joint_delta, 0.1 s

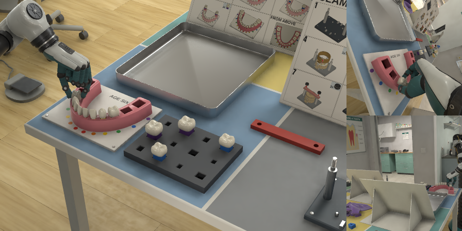R joints 42 -9 50 -47 -96 69, 553 -257 58, -26 -10 -96, 32 -95 1, 10, tips 15 30 124, 15 64 125, 7 45 63, -11 43 56, -22 42 51. Torso joints 412. Base. Camera -440 -964 884, 73 32 -60, 39 -92 -2

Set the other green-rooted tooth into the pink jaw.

R497499504499500499490t501511497i502490497m500500500r500500500l500500500 B500500500
